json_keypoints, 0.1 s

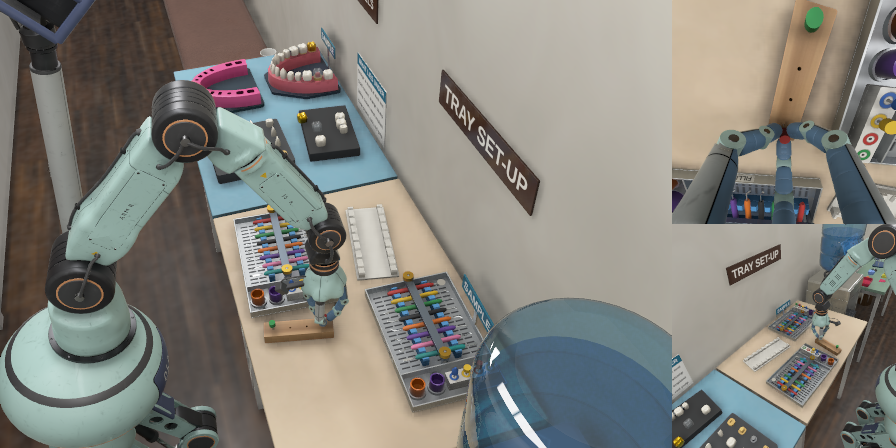R 416 7 48, -4 -3 -100, 34 94 -4, 8, tips 0 -11 146, 11 6 146, -10 6 146. Base. Camera 319 -925 1168, 10 73 -67, 99 -15 -2
{"arm": {"points": [420.1, 10.7, 167.7, 410.9, -6.0, 48.4, 420.4, 20.1, 47.2], "thumb": [0.0, -11.2, 146.1], "index": [10.8, 6.3, 146.0], "middle": [-10.3, 5.8, 146.3]}, "base": [0.0, 0.0, 0.000]}

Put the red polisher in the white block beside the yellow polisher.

{"arm": {"points": [419.9, 10.6, 167.7, 412.3, -2.3, 48.2, 419.1, 16.5, 47.4], "thumb": [0.0, -5.3, 143.6], "index": [4.8, 2.6, 141.9], "middle": [-3.5, 1.8, 142.8]}, "base": [-0.1, -0.1, 0.000]}
